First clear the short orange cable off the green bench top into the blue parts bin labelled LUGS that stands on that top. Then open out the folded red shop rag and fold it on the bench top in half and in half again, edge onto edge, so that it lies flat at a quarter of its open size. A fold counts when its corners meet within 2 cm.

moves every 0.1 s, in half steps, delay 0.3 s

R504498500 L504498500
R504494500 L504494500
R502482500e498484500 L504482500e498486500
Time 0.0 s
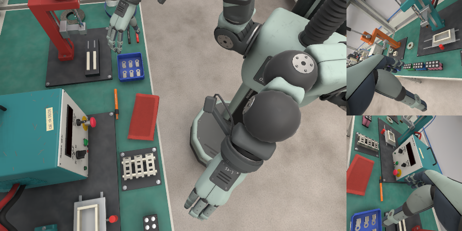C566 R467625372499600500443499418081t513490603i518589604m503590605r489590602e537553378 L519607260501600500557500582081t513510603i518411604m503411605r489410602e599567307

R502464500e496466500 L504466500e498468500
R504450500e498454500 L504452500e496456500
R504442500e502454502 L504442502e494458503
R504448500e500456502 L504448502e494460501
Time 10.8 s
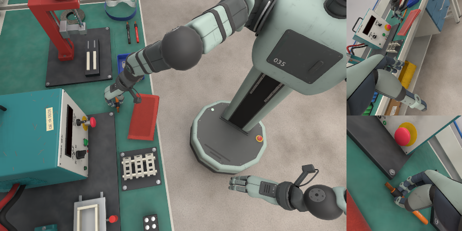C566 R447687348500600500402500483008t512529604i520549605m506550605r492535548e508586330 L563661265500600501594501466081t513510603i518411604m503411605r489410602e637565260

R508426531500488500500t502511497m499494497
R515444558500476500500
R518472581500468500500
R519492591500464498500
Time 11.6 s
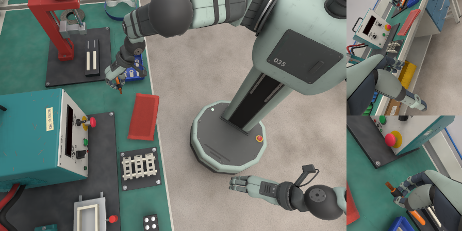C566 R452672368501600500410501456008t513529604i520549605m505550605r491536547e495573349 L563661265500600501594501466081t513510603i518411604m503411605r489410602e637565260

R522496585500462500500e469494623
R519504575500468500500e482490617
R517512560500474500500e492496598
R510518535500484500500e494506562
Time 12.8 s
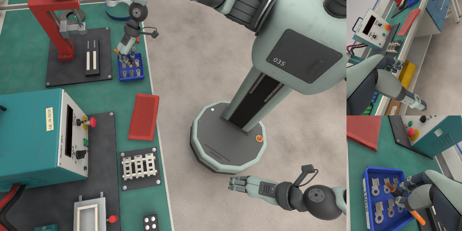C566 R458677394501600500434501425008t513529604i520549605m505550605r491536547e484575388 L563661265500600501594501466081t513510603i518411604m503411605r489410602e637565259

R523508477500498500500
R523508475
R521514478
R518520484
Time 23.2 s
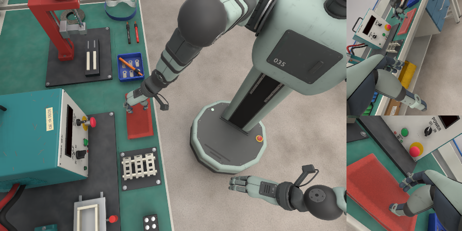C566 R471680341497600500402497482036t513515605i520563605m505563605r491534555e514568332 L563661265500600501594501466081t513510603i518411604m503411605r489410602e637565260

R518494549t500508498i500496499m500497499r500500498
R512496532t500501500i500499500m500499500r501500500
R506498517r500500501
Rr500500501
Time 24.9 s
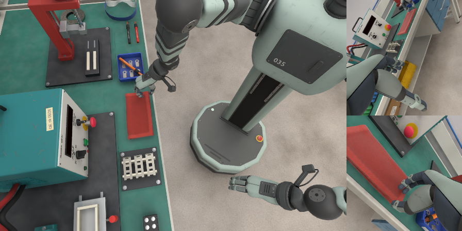C566 R477682357500600500402500482026t513520605i520559605m505558605r492534555e505570339 L563661265500600501594501466081t513510603i518411604m503411605r489410602e637565260

R502510500
R502510500
R500510502
R500510502
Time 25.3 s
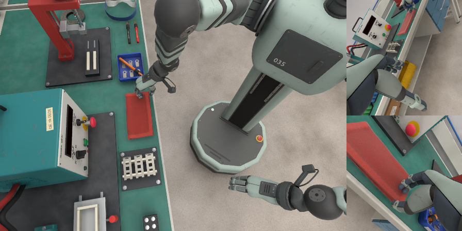C566 R477684357500600500402500482026t513520605i520559605m505558605r492534555e504572338 L563661265500600501594501466081t513510603i518411604m503411605r489410602e637565260

R502498502
Rm500501501
hold
hold
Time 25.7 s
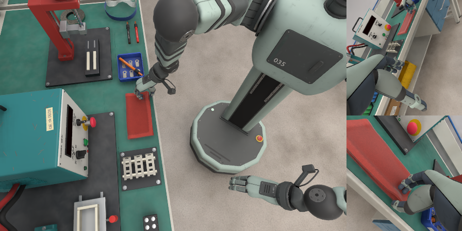C566 R477686357500600500402500482025t513520605i520558605m505558605r492534555e504574338 L563661265500600501594501466081t513510603i518411604m503411605r489410602e637565260

Rm500501500
hold
Rt500502500m500499500
R498500502t500505500i500496500m500495500
R496502500t500506500
R496502500t500505500i500495500m500495500
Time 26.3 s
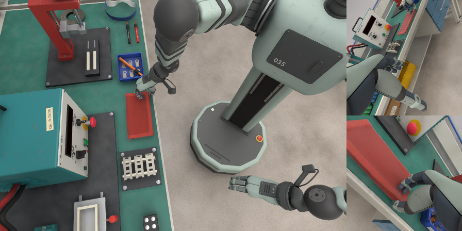C566 R477685357500600500402500482025t513521605i520558605m505558605r492534555e504573338 L563661265500600501594501466081t513510603i518411604m503411605r489410602e637565260

R496502500t500505500i500495500m500495500
R496500502t500505500i500496500m500495500
R496500502t500505500i500495500m500495500
R496500502t500505500i500495500m500495500
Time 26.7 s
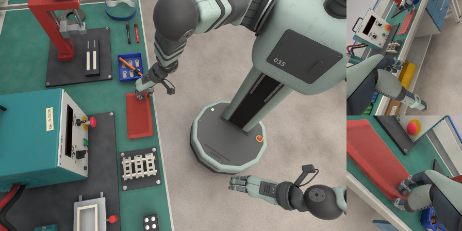C566 R476686357500600500402500482014t513527605i520553605m505553605r492534555e504573338 L563661265500600501594501466081t513510603i518411604m503411605r489410602e637565260

R496500500t500507499i500495500m500495500
R496498500i500494500m500495500
R496498500t500504499i500494500m500494500
R494494499i499493499m500494499
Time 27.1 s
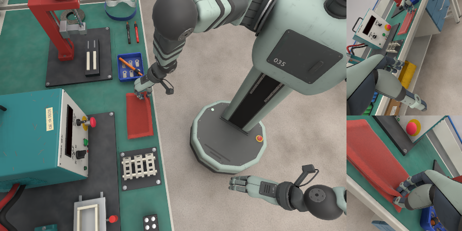C566 R475686357500600500402500482009t513527606i520549606m505548606r492534555e503573339 L563661265500600501594501466081t513510603i518411604m503411605r489410602e637565260

R492490501i499491498m500494499
R488480501t501506499
R482472498t503520494i497491497m499493497r500500499
R480466498t505535485i494485493m498486491r500500497
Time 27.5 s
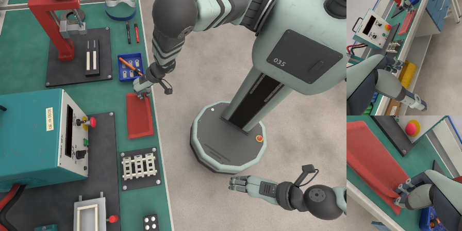C566 R474685356500600500402500482006t511526606i521545606m506543606r492534555e503572340 L563661265500600501594501466081t513510603i518411604m503411605r489410602e637565260

R480466498t508544474i493481490m497480486
R488476499i493482490
Rt508543474r500500498
R500498502r500500498
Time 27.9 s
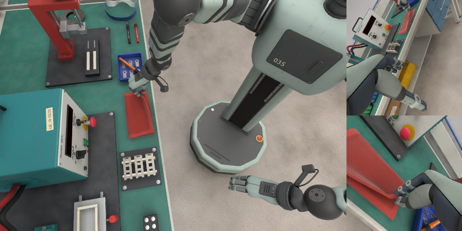C566 R470679356500600500402500483000t510530605i520539605m505543606r492534553e504565343 L563661265500600501594501466081t513510603i518411604m503411605r489410602e637565260

Rm497479486r500500498
Rr500500498
Ri493483490r500500498
Rr500501498
R496494500r500501498
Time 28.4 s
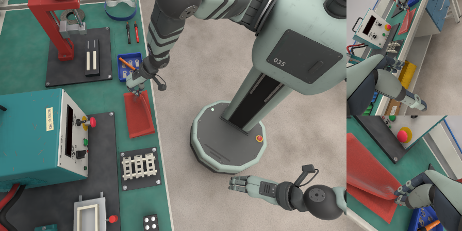C566 R469677356500600500402500483000t510531605i520539604m506543606r492534549e505564343 L563661265500600501594501466081t513510603i518411604m503411605r489410602e637565260

R480482498
R461470493r500501499
R443462489r500501499
R431466490
R425486489r500501499
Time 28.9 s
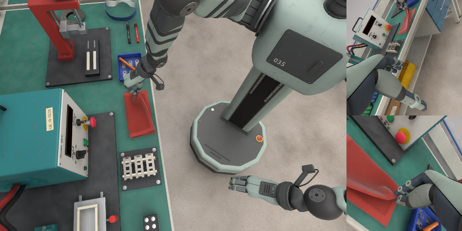C566 R463674355500600500402500483000t510531605i520539604m506543606r492535548e505561345 L563661265500600501594501466081t513510603i518411604m503411605r489410602e637565260

R425508487
R427530487
R433544488
R443552491
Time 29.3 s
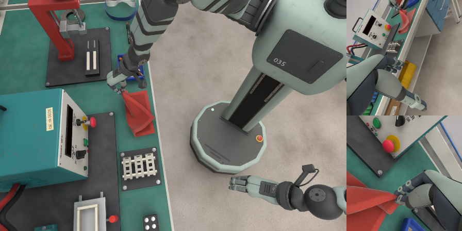C566 R450671352500600500402500483000t510531605i520539604m506543606r492536547e502561349 L563661265500600501594501466081t513510603i518411604m503411605r489410602e637565260

R454548494
R470538496
R484524498
R494510499
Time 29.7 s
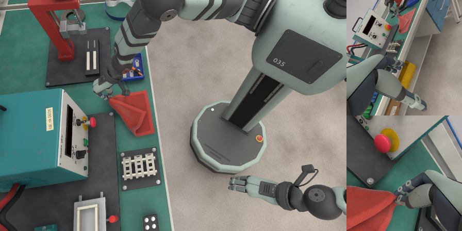C566 R437681350501600500402501483000t510531605i520539604m506543606r492536547e495573349 L563661265500600501594501466081t513510603i518411604m503411605r489410602e637565260

hold
hold
hold
hold
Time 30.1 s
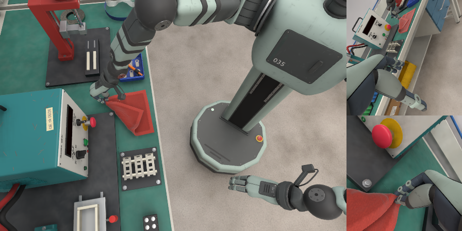C566 R434685350500600500402501482000t510531605i520539604m506543606r492536547e493577350 L563661265500600501594501466081t513510603i518411604m503411605r489410602e637565260

Rt508540476i494485491m497480487
Rt505525488i498496497m499492493r500499503
Rt503501498i501511501m500508498r500499504
Rt502488500i501518501m499516499r500497506
Rt502485500i500519501m498515500r500499505
Rt501486500i499515499m498511500r500499505
Rt500494500i499506500m500504500
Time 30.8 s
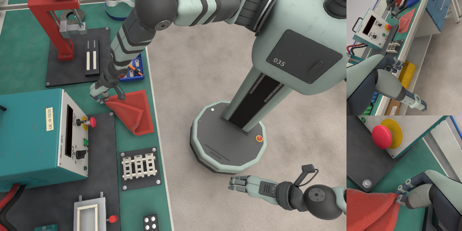C566 R434685350500600500402500482002t511532604i521545605m507548605r492535550e493577350 L563661265500600501594501466081t513510603i518411604m503411605r489410602e637565260

Rt500499500i499501500m501500500
Rt500501500m501499500
Rm500499500
Ri500499500
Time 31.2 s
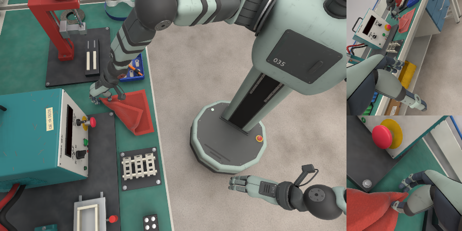C566 R434685350500600500402500482031t512518604i520561605m505561605r492534555e493577350 L563661265500600501594501466081t513510603i518411604m503411605r489410602e637565260

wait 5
R500482498
R503464494
R526458487500496500500
R555464482500492500500
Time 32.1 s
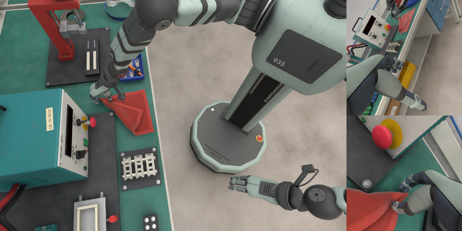C566 R434684349500600500402500482028t513519604i520560605m505560605r492534555e494576350 L563661265500600501594500466081t513510603i518411604m503411605r489410602e637565260

R579478477500486500500
R592494473500484500500
R596502473500484500500
R594504475500486500500e537490464
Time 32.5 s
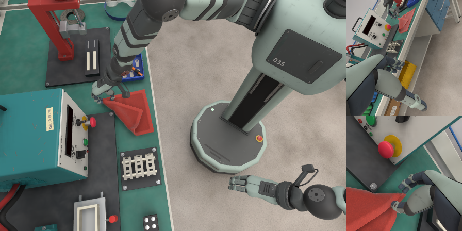C566 R446677345500600500403500476028t513519604i520560605m505560605r492534555e499568347 L563661265500600501594501466081t513510603i518411604m503411605r489410602e637565260

R581504480500488500500e534494466
R568502484500488500500e527498473
R550502488
R533500492500494500500
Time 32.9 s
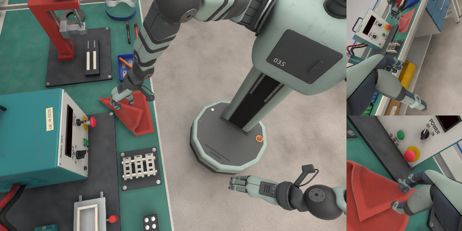C566 R463678340500600500406500466028t513519604i520560605m505560605r492534555e506565341 L563661265500600501594501466081t513510603i518411604m503411605r489410602e637565260

hold
R506498501
hold
hold
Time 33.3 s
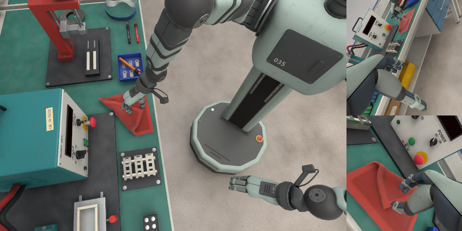C566 R469678338500600500407500463028t513519604i520560605m505560605r492534555e510564338 L563661265500600501594501466081t513510603i518411604m503411605r489410602e637565260

R500500502
R502504502500498500500
R505506505500494500500
R505508505498492500500
R505508505498494500500
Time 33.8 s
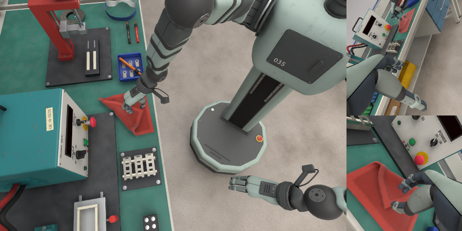C566 R469678338500600500407500462028t513519604i520560605m505560605r492534555e509565338 L563661265500600501594501466081t513510603i518411604m503411605r489410602e637565259

R505510505500494500500
R508508503500494500500
R508508503500492500500
R507508505500492500500
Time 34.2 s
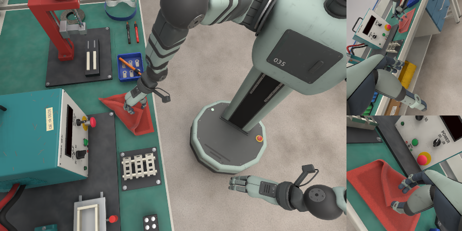C566 R470680339500600500409500458028t513519604i520560605m505560605r492534555e507566339 L563661265500600501594501466081t513510603i518411604m503411605r489410602e637565260

R505508505500494500500
R505508505500494500500
R504510502
R504510502
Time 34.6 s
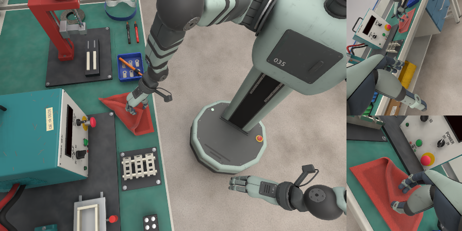C566 R471682339500600500412500453028t513519604i520560605m505560605r492534555e505568340 L563661265500600501594501466081t513510603i518411604m503411605r489410602e637565260

R502510500
R502510502
R502508502
R502508502
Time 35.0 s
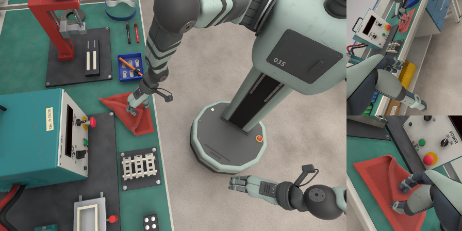C566 R472685340500600500412500452028t513519604i520560605m505560605r492534555e504570340 L563661265500600501594501466081t513510603i518411604m503411605r489410602e637565259

R502498502
hold
hold
Rm500500501
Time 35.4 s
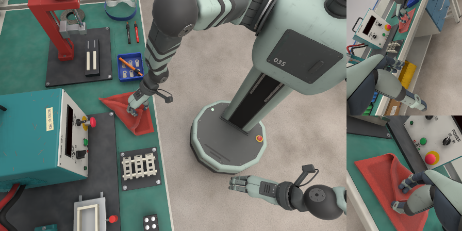C566 R472685340500600500412500452028t513519604i520559605m505560605r492534555e503571339 L563661265500600501594501466081t513510603i518411604m503411605r489410602e637565259

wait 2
R500500500i500499500m500499500
R498502500t500504500i500496500m500495500
R496502500i500495500m500494500
R496500500t500504500i500495500m500494500
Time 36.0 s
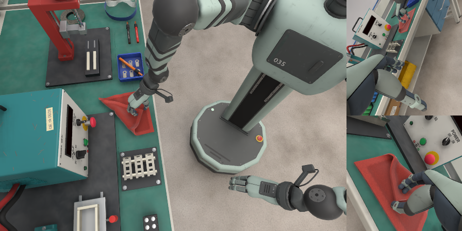C566 R472686340500600500412500452028t513519604i520559605m505559606r492534555e504571339 L563661265500600501594501466081t513510603i518411604m503411605r489410602e637565259

R496500500t500504500i500495500m500494500
R496500500t500504500i500495500m500494500
R498500500t500504500i500495500m500494500
R498500500t500504500i500495500m500494500
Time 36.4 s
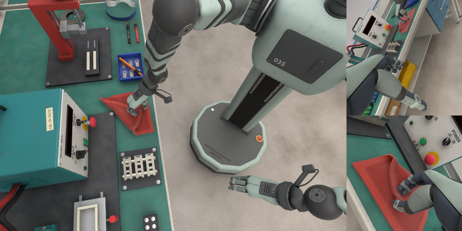C566 R471686339500600500412500452017t513523604i520553605m505553606r492534555e503571340 L563661265500600501594501466081t513510603i518411604m503411605r489410602e637565259

R498498498t500504500i500495500m500494500
R496498498t500504500i500495500m500494500
R496496498t500505500i500495500m500494499
R496494500t500505500i500495499m500494499
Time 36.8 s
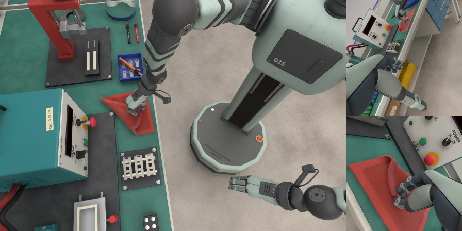C566 R470686339500600500412500452005t513528604i520546605m505545606r492534555e503571340 L563661265500600501594501466081t513510603i518411604m503411605r489410602e637565259

R496490500t500506500i500495499
R494486497i500495499
R489478495t501518493i498492497m498490494r500500499
R483470490t503533484i495485493m497483490r500500497
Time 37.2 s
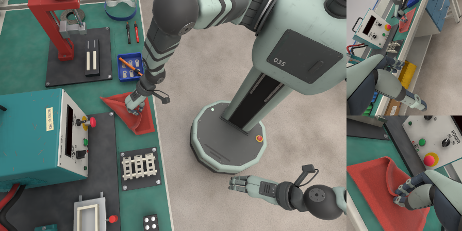C566 R469685338500600500412500452001t513529606i520542605m506542607r492534555e504570340 L563661265500600501594501466081t513510603i518411604m503411605r489410602e637565259

R481464490t506543473i492481489m496477484
R483468492t506542474m496478485
R491480495i493481489r500500498
Ri493482490r500500498
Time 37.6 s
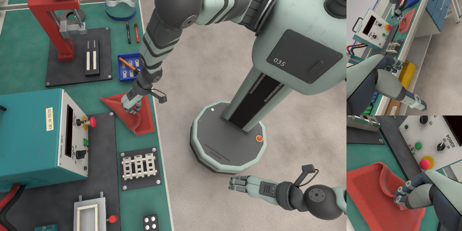C566 R465678336500600500412500452000t513531605i520540605m505540606r492534553e505566341 L563661265500600501594501466081t513510603i518411604m503411605r489410602e637565260

Rr500500498
Rr500500498
Rr500500498
Rr500501498
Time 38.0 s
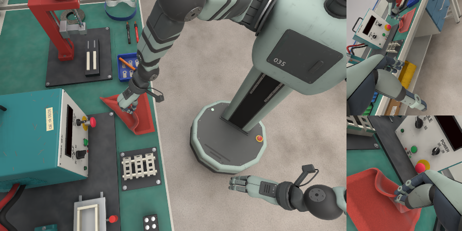C566 R464677335500600500412500452000t513531605i520540605m506540606r492534550e506564342 L563661265500600501594501466081t513510603i518411604m503411605r489410602e637565259

R496494498r500501498
R490484487498502504500
R479474471495504507500r500501499
R471466456493506511500r500501499
R464474449492502515500
R460490447490492517500r500501499
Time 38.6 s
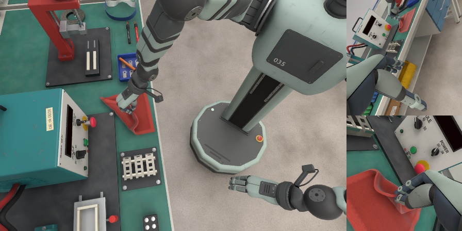C566 R462674332498600499412497453000t513531605i520540605m506540606r492535548e508563341 L563661265500600501594501466081t513510603i518411604m503411605r489410602e637565259

R458510447490484517500
R458524449490480515500
R461534453490478513500
R468538462493480511500
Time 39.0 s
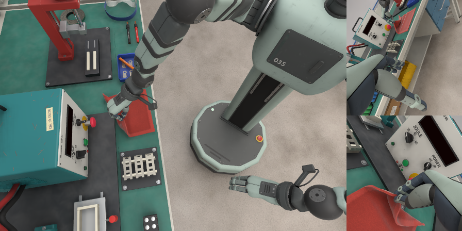C566 R453672321487599492415485450000t513531605i520540605m506540606r492536547e508565338 L563661265500600501594501466081t513510603i518411604m503411605r489410602e637565259

R477536473495484509500
R486528482495488505500
R493518491
R498506498
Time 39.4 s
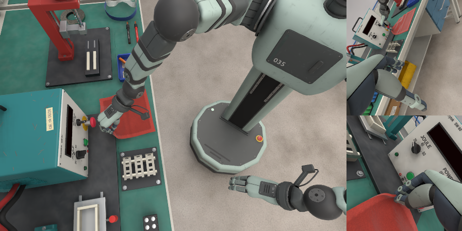C566 R446679313482597486423477440000t513531605i520540605m506540606r492536547e503577337 L563661265500600501594501466081t513510603i518411604m503411605r489410602e637565260

hold
hold
R508486503500508500500
R516476504502518498500
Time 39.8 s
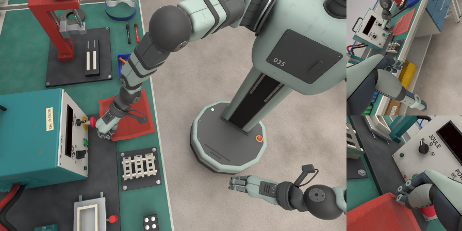C566 R445682311481597483426475438000t513531605i520540605m506540606r492536547e501580337 L563661265500600501594501466081t513510603i518411604m503411605r489410602e637565260

R524464505504528497500
R529458508505536495500e542452485
R533460510505538493500e544456483
R537468513503538492500
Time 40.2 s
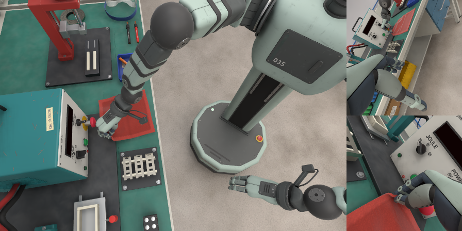C566 R447678312481597487419476446000t513531605i520540605m506540606r492536547e505574336 L563661265500600501594500466081t513510603i518411604m503411605r489410602e637565260

R537476515503538492500
R538482515503538492500
R538482515503538490500
R540486515503538490500
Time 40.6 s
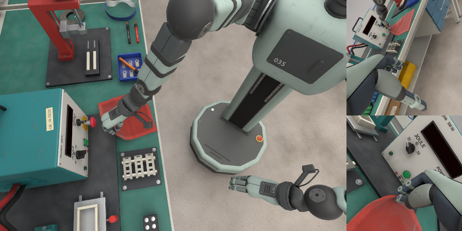C566 R453672314483598493408481466000t513531605i520540605m506540606r492536547e513566334 L563661265500600501594501466081t513510603i518411604m503411605r489410602e637565259

R544494517501540492500
R550506520501538492500
R560520523501538494500
R563532526501538494500
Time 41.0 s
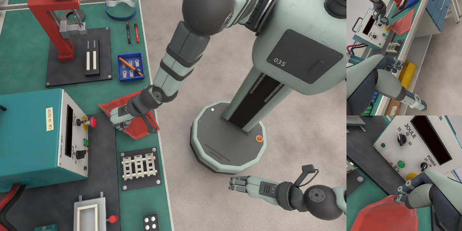C566 R463669317488599499401488496000t512532605i520540605m506540606r492536547e520562331 L563661265500600501594501466081t513510603i518411604m503411605r489410602e637565259

R561540526500534496500
R556542523500530498500
R542534517500520498500
R529526512500512498500
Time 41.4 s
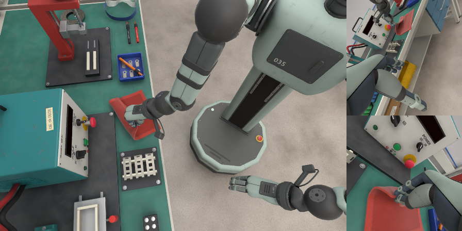C566 R475675322492600502403492522000t512532605i520540605m506540606r492536547e524566327 L563661265500600501594501466081t513510603i518411604m503411605r489410602e637565259

R513514508500506500500
hold
hold
hold
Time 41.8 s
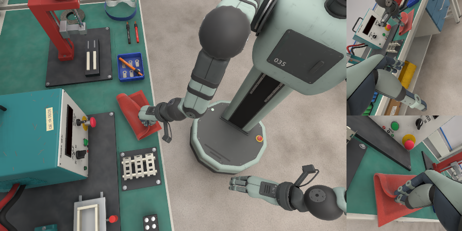C566 R482681324493600503405493532000t512532605i520540605m506540606r492536547e526570324 L563661265500600501594501466081t513510603i518411604m503411605r489410602e637565259

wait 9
R510502503498488500500
R520506504498476498500
R523510507498474498500e500506498
R519514506498478500500e488512501
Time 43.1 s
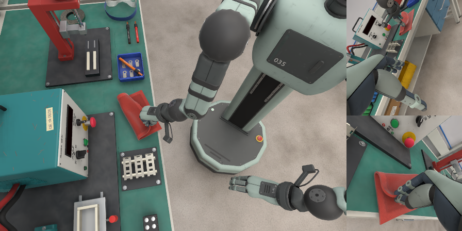C566 R482681324493600503405492531000t512532605i520540605m506540606r492536547e526570323 L563661265500600501594501466081t513510603i518411604m503411605r489410602e637565259

R512510503500486500500e484512502
R506504501
hold
R502500502
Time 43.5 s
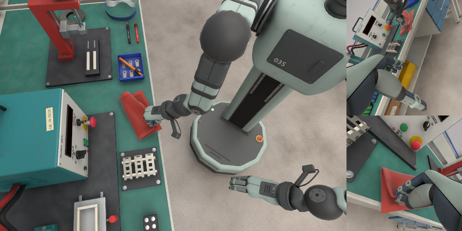C566 R486683325494600501401494515000t512532605i520540605m506540606r492536547e525572323 L563661265500600501594501466081t513510603i518411604m503411605r489410602e637565260

hold
hold
R500504502
R500508502
R500510502
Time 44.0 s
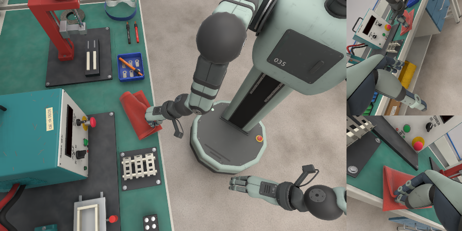C566 R486684325494600501401494514000t512532605i520540605m506540606r492536547e525572323 L563661265500600501594501466081t513510603i518411604m503411605r489410602e637565259

R500510502
R500510502
R500500502
hold
